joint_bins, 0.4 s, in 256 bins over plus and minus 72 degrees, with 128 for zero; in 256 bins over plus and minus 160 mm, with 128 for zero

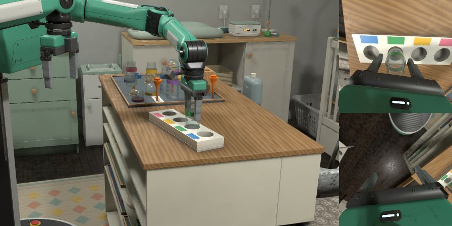R joints 91 65 -81 132 -83 97 -112, 421 -272 1096, 0 0 -100, 0 100 0, 110. L joints 81 21 -93 74 -97 82 -86, 682 93 923, 0 1 -100, -65 76 1, 72. Torso joints 690. Base. Camera 1116 -1316 1385, -33 90 -30, 94 35 1

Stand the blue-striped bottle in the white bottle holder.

128 128 128 128 128 128 128 255 135 131 131 133 133 136 129 167 128 128 128 128
